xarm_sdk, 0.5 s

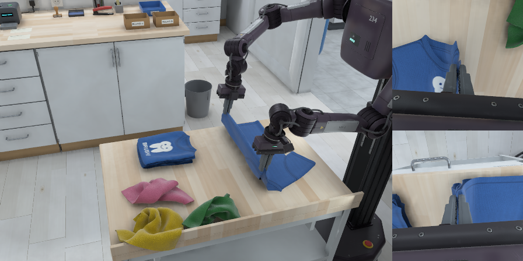R 566 -192 895, 15 0 -99, -99 -1 -15, 3. L 564 196 894, 15 0 -99, 99 1 15, 4. Base. Camera 1058 1072 1713, -22 -79 -56, -97 26 2
right.set_servo_cartesian([566.3, -192.0, 895.1, -171.4, 0.0, -89.6])
right.set_gripper_position(25)
left.set_servo_cartesian([564.0, 195.8, 894.1, 171.3, -0.2, 90.4])
left.set_gripper_position(28)
base.move(0.0, 0.0, 0.0)

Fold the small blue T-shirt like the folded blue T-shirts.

right.set_servo_cartesian([593.9, -192.0, 868.1, -174.6, 0.2, -89.6])
right.set_gripper_position(7)
left.set_servo_cartesian([591.0, 195.8, 866.7, 174.8, -0.2, 90.3])
left.set_gripper_position(12)
